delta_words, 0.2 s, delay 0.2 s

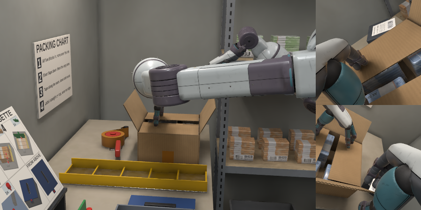R 276 372 1772, 0 100 1, -91 -1 42, 40, tips 21 28 153, 30 88 155, 6 88 154. L 5 503 1702, 0 100 3, -11 3 -99, 119, tips 22 10 152, 30 -130 154, 6 -130 155. Base. Camera 660, 0 25 97, 100 -1 0

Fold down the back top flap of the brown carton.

R right 30 down 45 near 5 ccw 8 tipright 1t500500500i500499500 L left 1 down 2 tipaway 0 close 1t500499500i500500499m500500499
